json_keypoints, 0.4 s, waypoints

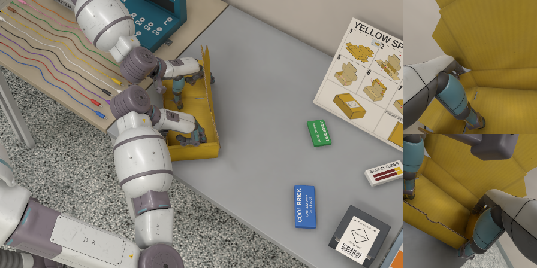R 616 -63 49, 4 -16 -99, 95 -31 9, 67, tips 21 -2 153, 21 117 154, 9 53 93. L 732 121 34, 25 -15 -96, -94 -27 -21, 79, tips 25 12 151, 22 -120 155, 8 -55 93. Base. Camera 326 -899 1483, 21 50 -84, 92 -39 0
{"right": {"points": [611.3, -43.5, 167.7, 575.0, -49.7, 45.4, 657.6, -76.6, 53.4], "thumb": [20.7, -2.3, 152.5], "index": [20.7, 117.5, 154.2], "middle": [8.6, 53.2, 92.7]}, "left": {"points": [701.2, 138.5, 149.0, 685.2, 107.3, 24.1, 777.9, 134.1, 44.4], "thumb": [25.1, 11.6, 151.0], "index": [22.2, -120.1, 154.9], "middle": [8.1, -54.8, 93.2]}, "base": [0.0, 0.0, 0.000]}

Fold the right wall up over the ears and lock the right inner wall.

{"right": {"points": [612.9, -52.7, 136.6, 576.4, -54.9, 16.1, 648.1, -80.0, 18.8], "thumb": [23.5, 6.9, 154.0], "index": [21.2, 115.8, 154.2], "middle": [9.1, 49.8, 94.4]}, "left": {"points": [702.4, 140.6, 132.8, 696.8, 112.7, 9.0, 774.7, 135.7, 28.5], "thumb": [20.1, 8.7, 151.1], "index": [19.2, -111.8, 155.9], "middle": [8.1, -55.8, 94.2]}}
